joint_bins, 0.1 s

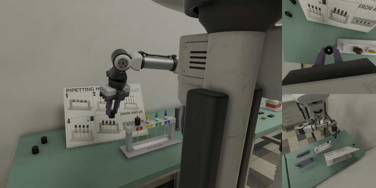R joints 60 100 -73 133 92 -87 -117, 640 64 210, 32 6 -95, 21 -98 1, 25. Torso joints 642. Base. Camera 11 322 449, 82 -52 -24, -54 -84 1

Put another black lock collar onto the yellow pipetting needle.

140 130 133 130 132 125 129 40 128 128 128 128
